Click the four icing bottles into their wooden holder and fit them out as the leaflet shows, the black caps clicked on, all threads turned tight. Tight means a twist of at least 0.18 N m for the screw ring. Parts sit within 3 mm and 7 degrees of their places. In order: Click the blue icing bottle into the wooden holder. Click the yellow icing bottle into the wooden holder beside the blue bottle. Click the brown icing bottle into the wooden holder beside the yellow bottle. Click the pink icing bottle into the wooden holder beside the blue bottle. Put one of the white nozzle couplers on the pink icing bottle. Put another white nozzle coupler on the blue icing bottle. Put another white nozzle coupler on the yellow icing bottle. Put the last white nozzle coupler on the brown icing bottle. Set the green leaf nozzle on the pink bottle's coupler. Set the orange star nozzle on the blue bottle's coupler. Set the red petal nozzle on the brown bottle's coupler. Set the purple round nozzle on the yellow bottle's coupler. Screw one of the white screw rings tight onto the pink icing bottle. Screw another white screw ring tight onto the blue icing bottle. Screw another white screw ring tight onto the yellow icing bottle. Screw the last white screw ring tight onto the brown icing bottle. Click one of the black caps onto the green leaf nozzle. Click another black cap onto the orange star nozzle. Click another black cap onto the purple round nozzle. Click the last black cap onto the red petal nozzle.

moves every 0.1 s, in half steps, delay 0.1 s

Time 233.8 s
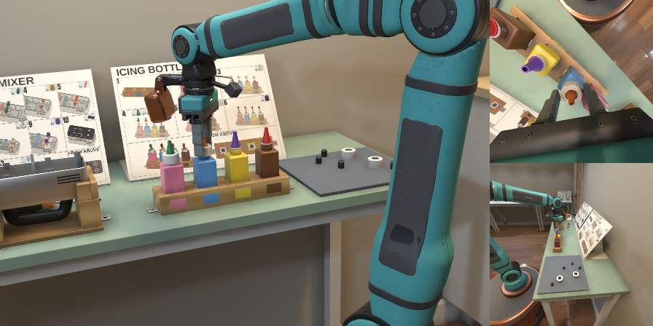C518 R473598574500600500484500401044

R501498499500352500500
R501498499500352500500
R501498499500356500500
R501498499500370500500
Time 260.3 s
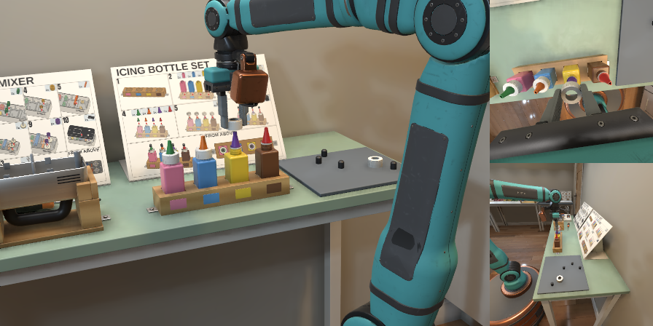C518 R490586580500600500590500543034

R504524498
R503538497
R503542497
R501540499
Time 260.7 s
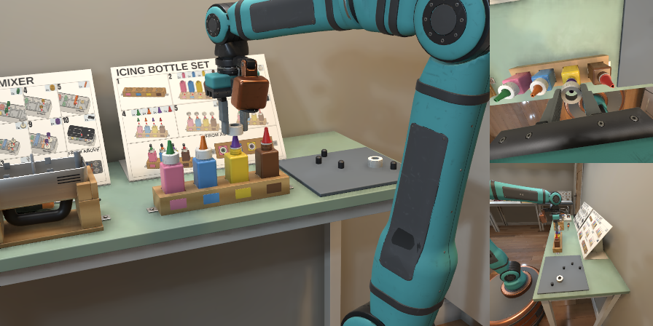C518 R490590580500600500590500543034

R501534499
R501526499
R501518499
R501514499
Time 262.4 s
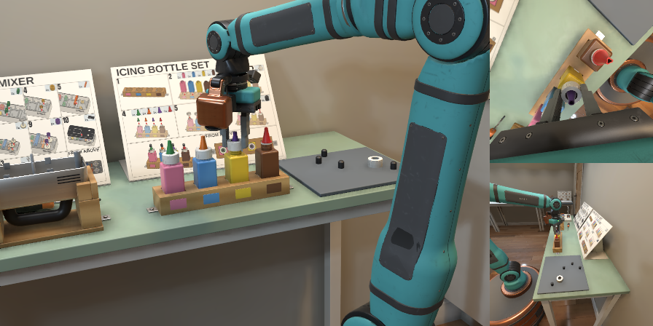C518 R490598580500600500590500456034

R501502499500650500500
R501502499500650500500
R501502499500650500500
R501502499500650500500
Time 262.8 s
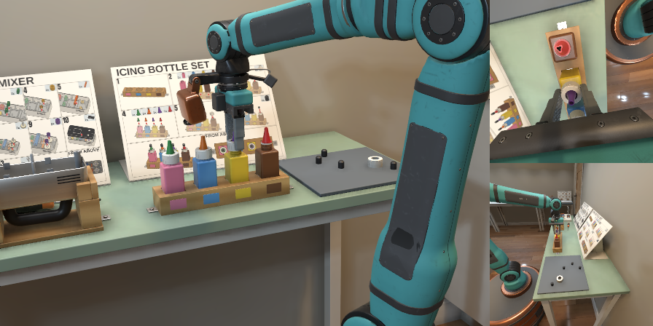C518 R490598580500600500529500404034

R501502499500650500500
R501502499500650500500
R500502497500648500500
R500502497500648500500
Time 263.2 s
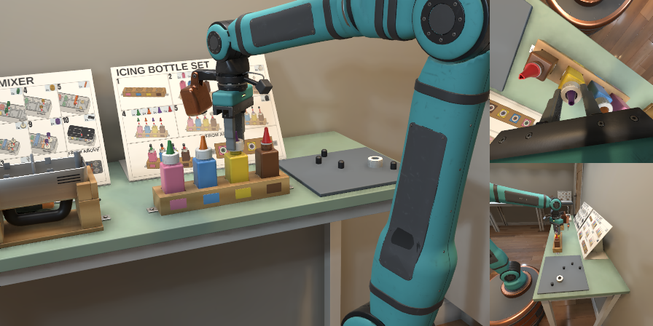C518 R490598580500600500450500414034

R501500499500648500500
R501500499500650500500
R501500499500650500500
R501500499500650500500
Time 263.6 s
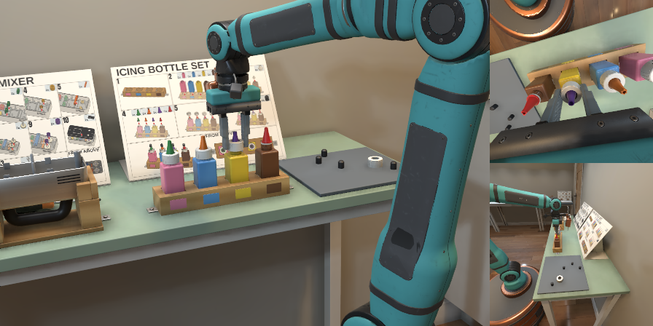C518 R490598580500600500403500477034

R501500499500650500500
R501500499500650500500
R501500499500648500500
R501500499500648500500
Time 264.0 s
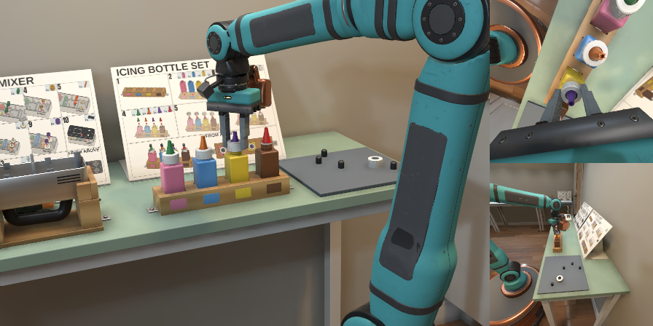C518 R490598580500600500418500557034

R501500499500648500500
R501500499500648500500
R501500499500648500500
R501500499500644500500
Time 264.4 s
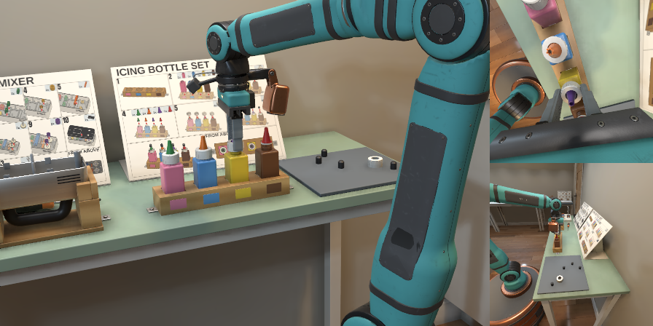C518 R490598580500600500495500600034

R501500499500630500500
R501500499500606500500
R501500499500568500500
R501500499500536500500
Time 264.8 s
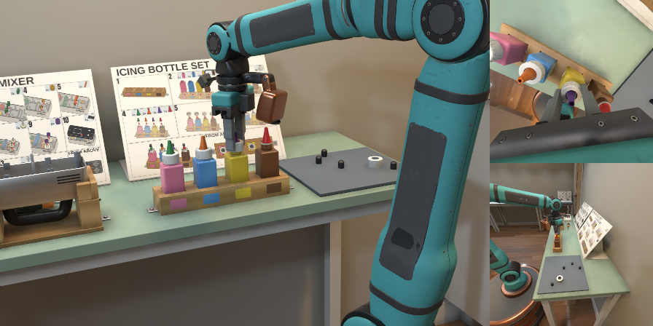C518 R490598580500600500555500583034

hold
hold
hold
hold
R501500499500498500510
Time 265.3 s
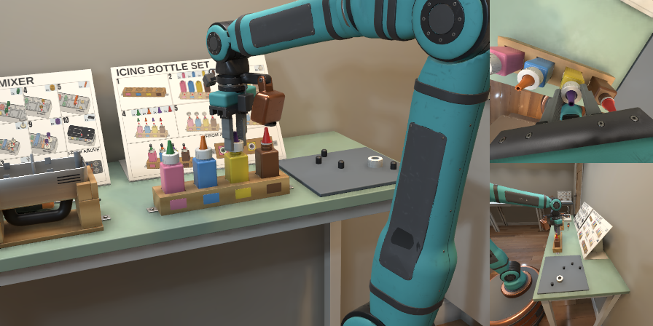C518 R490598580500600500560500580034

hold
hold
hold
R501496499500486500500
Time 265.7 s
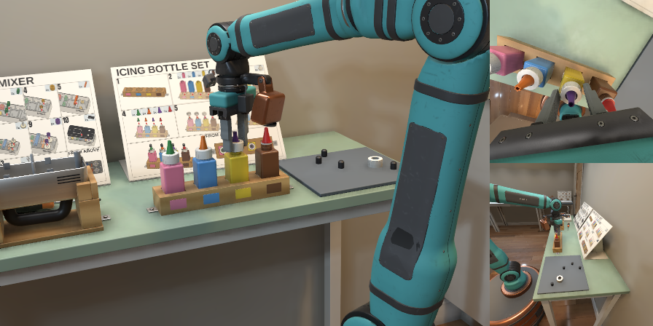C518 R490598580500600500560500580044

R500496497500462500500
R500496497500426500500
R501498499500392500500
R501498499500368500500
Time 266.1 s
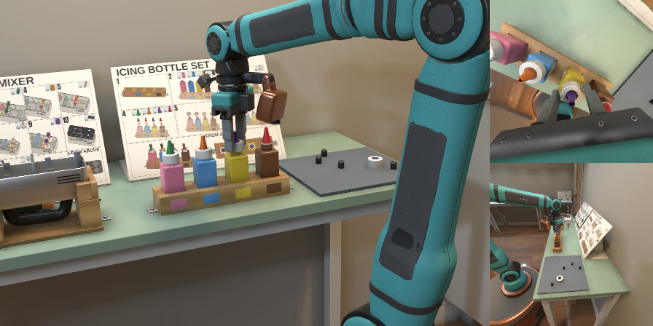C518 R490598580500600500540500592044

R501498499500356500500
R501498499500354500500
R501498499500352500500
R501498499500352500500
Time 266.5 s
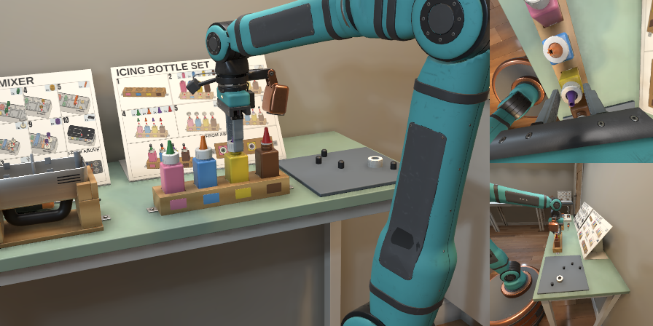C518 R490598580501600500455501589044

R501498499500352500500
R501498499501352501500
R501498499501352501500
R501498499501352501500
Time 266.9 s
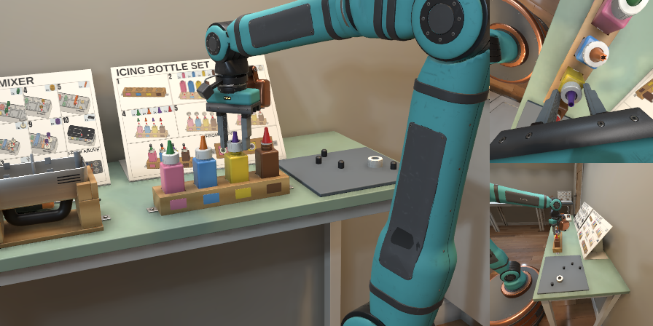C518 R490598580501600500404500527044

R501498499500352500500
R501498499500352500500
R501498499500352500500
R501498499499352501500
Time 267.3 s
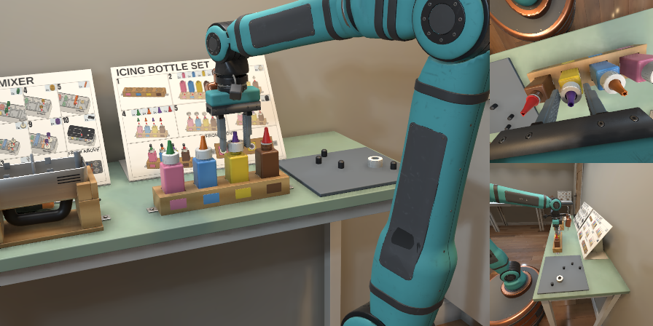C518 R490598580501600500410501457044

R501498499499350501500
R501498499500350500500
R501498499500352500500
R501498499500352500500
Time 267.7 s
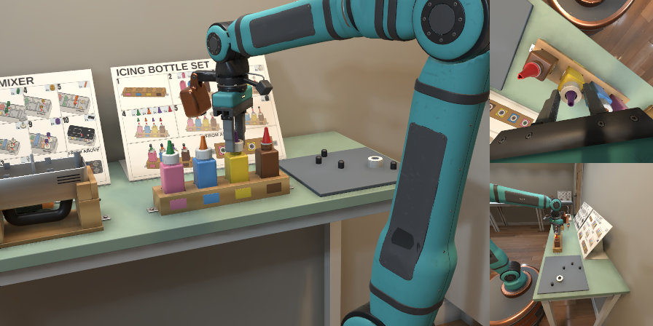C518 R490598580500600500470500405044

R501498499500352500500
R500498500500352500500
R501498499500352500500
R501498499500362500500
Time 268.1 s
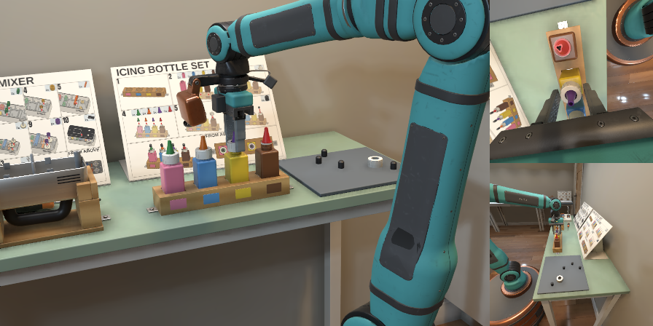C518 R490598580500600501549501413044

R501498499499380499500
R501498499499412499460
R500498500499450499460
R501498499500478500465
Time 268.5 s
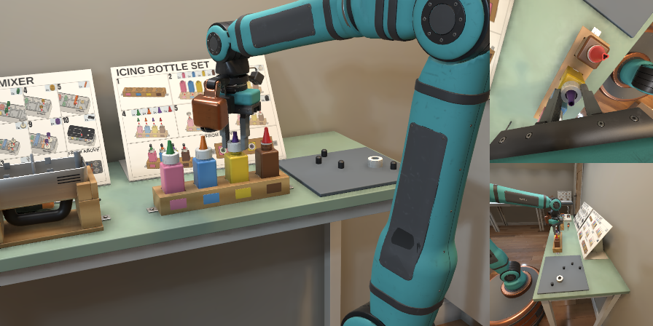C518 R490598580500600500591500459035

hold
R501498499500514500500
R501498499500540500500
R501498499500574500500
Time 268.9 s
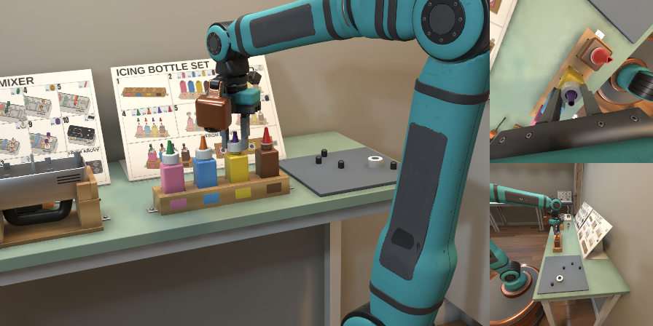C518 R490598580500600500591500458035

R501498499500606500500
R501498499500630500500
R501498499500642500500
R501498499500648500500
